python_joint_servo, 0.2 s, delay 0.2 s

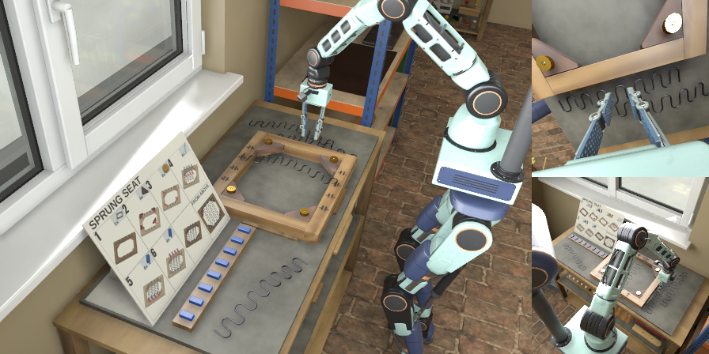R joints -11 46 -25 102 29 39 60, 527 -69 82, 0 0 -100, 100 -1 0, 33. Torso joints 412. Base. Camera 125 1468 1070, 27 -75 -60, -93 -38 5
arm.servo_j([-0.191, 0.801, -0.437, 1.773, 0.509, 0.678, 1.052])
arm.gripper.move(0.033)
torso.move(0.412)
base.move(0.000, 0.000, 0.000)

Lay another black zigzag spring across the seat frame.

arm.servo_j([-0.172, 0.847, -0.413, 1.762, 0.529, 0.642, 1.037])
